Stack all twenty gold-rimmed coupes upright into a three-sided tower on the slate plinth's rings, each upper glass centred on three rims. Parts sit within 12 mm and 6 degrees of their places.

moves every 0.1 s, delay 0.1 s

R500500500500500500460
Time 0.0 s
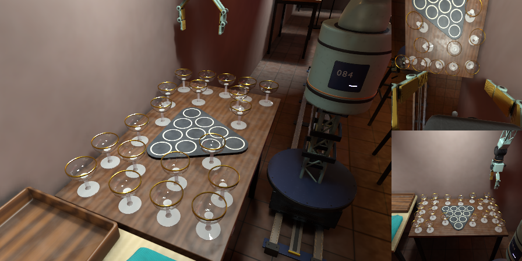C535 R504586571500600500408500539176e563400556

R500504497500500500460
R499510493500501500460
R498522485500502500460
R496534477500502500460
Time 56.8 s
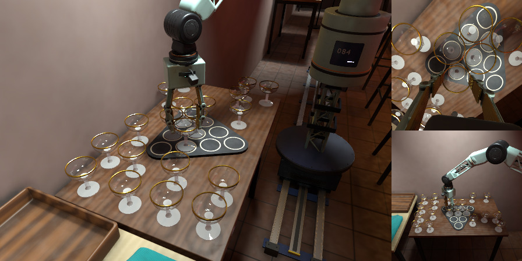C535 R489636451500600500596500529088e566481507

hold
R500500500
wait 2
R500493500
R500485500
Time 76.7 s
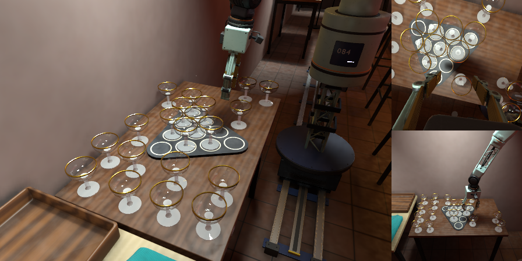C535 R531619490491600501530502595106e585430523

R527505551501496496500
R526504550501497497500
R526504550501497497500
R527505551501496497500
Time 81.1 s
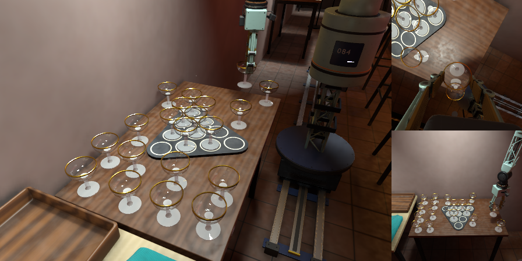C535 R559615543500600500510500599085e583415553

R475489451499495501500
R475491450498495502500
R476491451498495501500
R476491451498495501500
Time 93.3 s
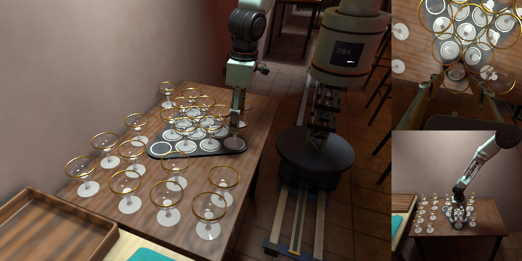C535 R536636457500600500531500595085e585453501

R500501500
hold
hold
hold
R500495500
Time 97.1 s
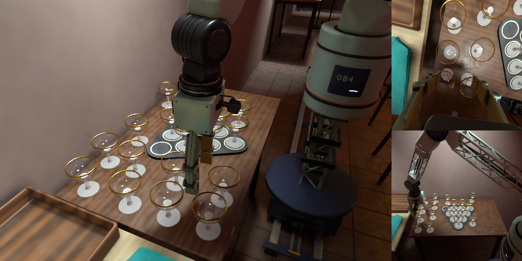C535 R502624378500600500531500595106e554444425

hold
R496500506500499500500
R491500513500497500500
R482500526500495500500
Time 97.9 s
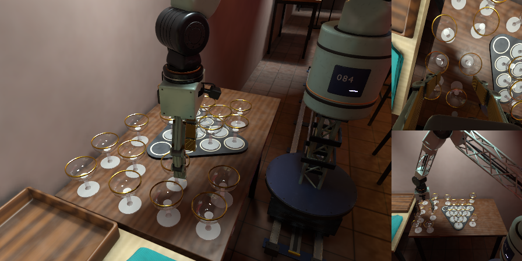C535 R490624394500600500519500598106e547443434

R467501548501491500500
R467501548501490500500
R468501548501490500500
R468500548501490501500
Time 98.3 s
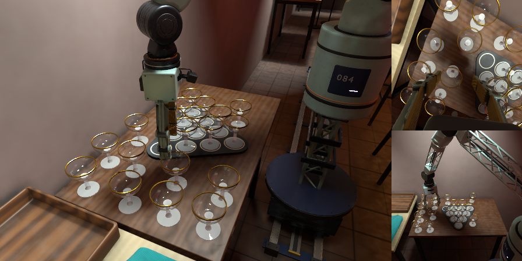C535 R477624413501600499505501600106e538444447

R467500548501491501500
R467500548501491501500
R467500548501491501500
R468500548501491501500
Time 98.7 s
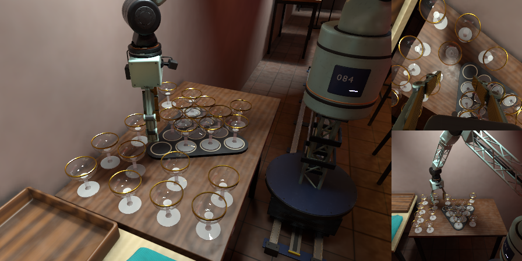C535 R463624433501600499491501600106e529445461

R467500547501491501500
R468501546501491501500
R471502543501491501500
R476504537501493501500
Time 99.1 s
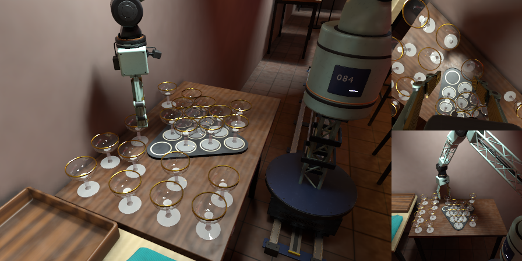C535 R450624452501600499478501597106e522449474

R480506529501495501500
R488509517501497501500
R494509508501498502500
R499506502
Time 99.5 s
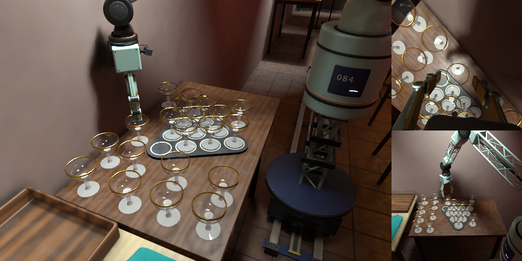C535 R443627463501600499471501596106e517453483

hold
hold
hold
R500508499
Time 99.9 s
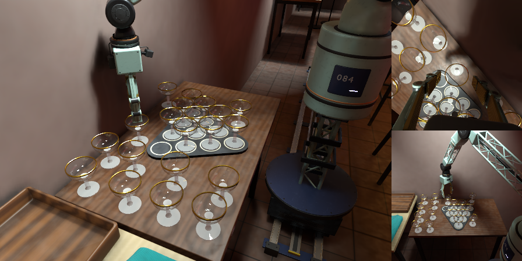C535 R443628463500600500470500595106e517454483

R500516499
R500523499
R501523500
R501519500
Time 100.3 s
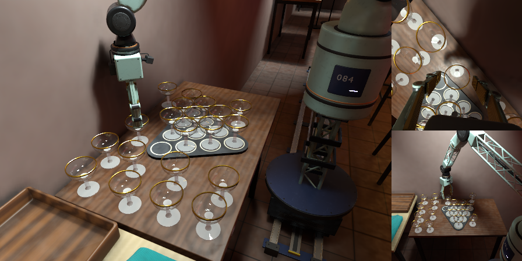C535 R443634463500600500470500595106e515458482

R500512500
R500505500
hold
hold
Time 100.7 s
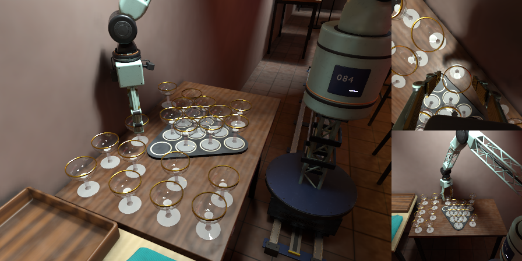C535 R443639463500600500470500596106e514462481

R500500500500500500460
R500500500500500500460
R500500500500500500460
R500500500500500500460
R500500500500500500460
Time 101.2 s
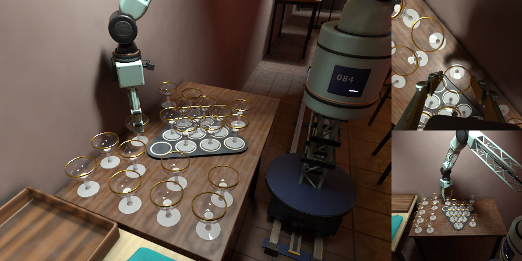C535 R443639463500600500470500596089e514462481

R500500500500500500490
R500499500500500500490
R500495500500500500490
R500488500
R500477500
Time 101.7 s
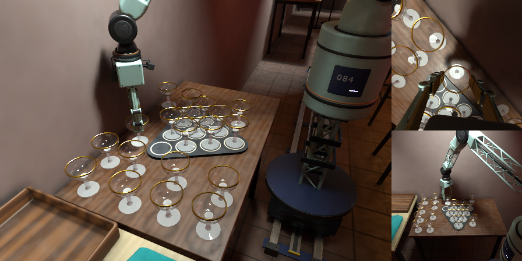C535 R443638463500600500470500596087e514461481

R501468499
R504464496500499499500
R508467491501496499500
R518480481501492499500
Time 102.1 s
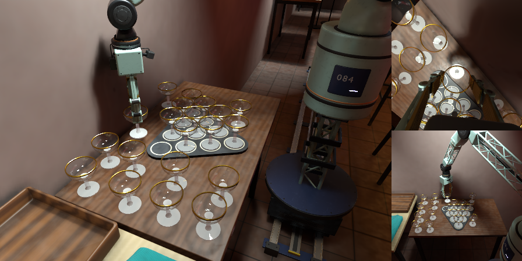C535 R443627462499600499470500595087e518452482

R527493473501489499500
R530503469500488500500
R529508471500488499500
R524511477500490498500
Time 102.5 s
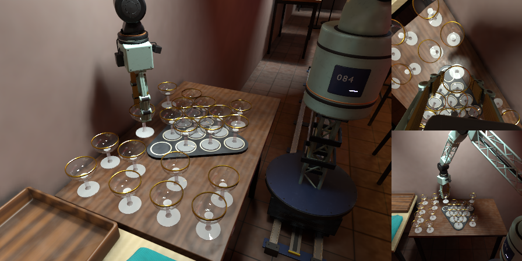C535 R453622453499600500457499590087e524445475

R518512482500493498500
R510511490499496499500
R505509495
R501505499
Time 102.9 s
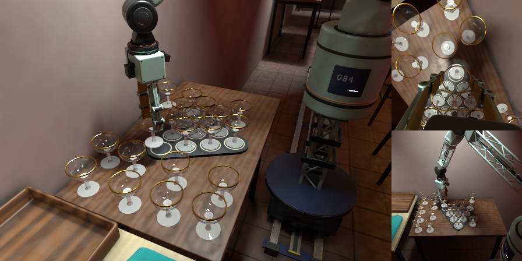C535 R460626445500600501448499585087e526447469

hold
hold
hold
R503502502
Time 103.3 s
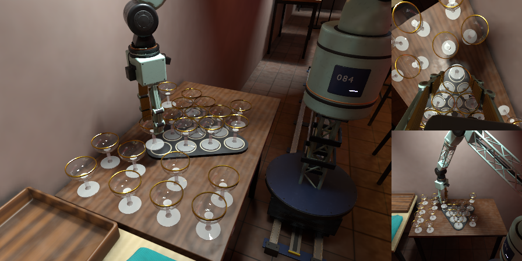C535 R461628445500600500447500585087e525448469

R507505505
R510509508
R511512509
R508513507
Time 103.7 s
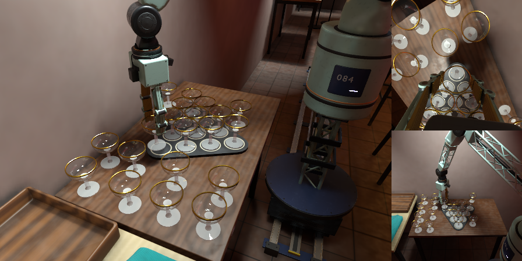C535 R463630446500600500447500585087e525448469

R506511504
R503507502
R501505500
hold
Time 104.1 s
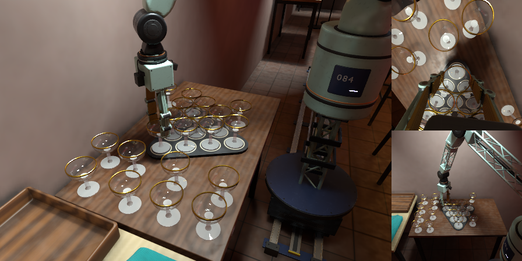C535 R466635449500600500447500585087e523450470

R500502500500499500519
hold
R500501500500500500500
hold
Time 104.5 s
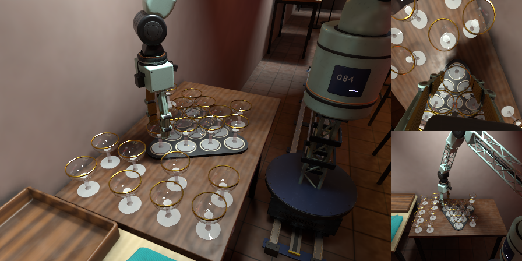C535 R466636449500600500446500584094e523450470

hold
hold
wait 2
R500494500
R499486499
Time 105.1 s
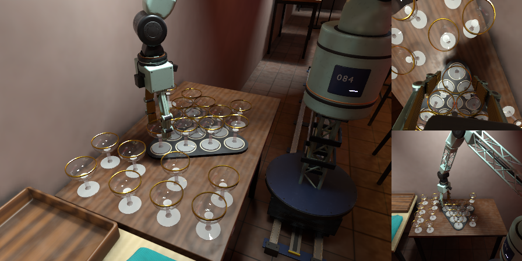C535 R466636449500600500447500585106e523450469

R497474495500502500500
R493466490500503500500
R486466480500505500500
R479472470500508499500
